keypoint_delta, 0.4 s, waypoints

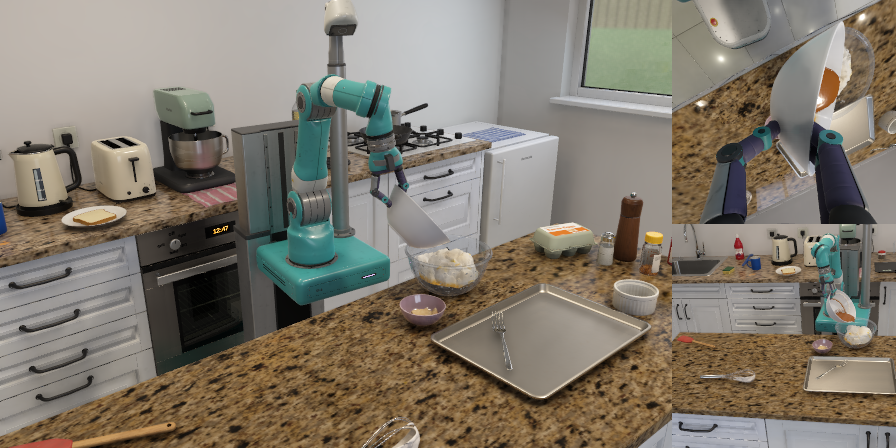R 115 426 1277, 19 98 4, 95 -19 24, 0, tips 0 -10 121, 10 4 122, -10 4 123. Camera 1572, -1 35 94, 100 3 0

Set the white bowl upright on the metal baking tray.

R511494503489501497489502497t500521488i500484491m500483491
